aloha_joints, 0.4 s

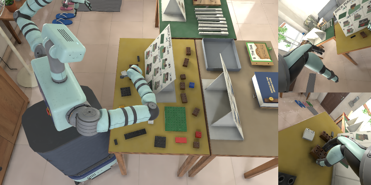R joints 79 32 -78 97 67 -59 53, 488 67 801, 0 0 -100, 59 81 0, 36, tips 12 15 104, 18 64 105, 4 64 105. L joints -36 88 82 120 131 -104 56, 351 438 1122, 0 0 -100, -100 0 0, 81, tips 13 10 103, 18 -89 104, 3 -90 105. Torso joints 194. Base. Camera 78 -683 2014, 26 44 -86, 86 -51 0
[-0.625, 1.542, 1.438, 2.094, 2.286, -1.813, 0.980, 1.00, 0.013, 0.010, 0.103, 0.018, -0.089, 0.104, 0.003, -0.090, 0.105, 1.385, 0.551, -1.359, 1.686, 1.171, -1.021, 0.919, 0.45, 0.012, 0.015, 0.104, 0.018, 0.064, 0.105, 0.004, 0.064, 0.105, 0.194, 0.000, 0.000, 0.000]

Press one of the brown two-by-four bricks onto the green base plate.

[-0.626, 1.542, 1.438, 2.094, 2.286, -1.813, 0.980, 1.00, 0.013, 0.010, 0.103, 0.018, -0.089, 0.104, 0.003, -0.090, 0.105, 1.379, 0.548, -1.361, 1.679, 1.164, -1.015, 0.915, 0.37, 0.013, 0.019, 0.105, 0.018, 0.060, 0.105, 0.004, 0.060, 0.105, 0.194, 0.000, 0.000, 0.000]
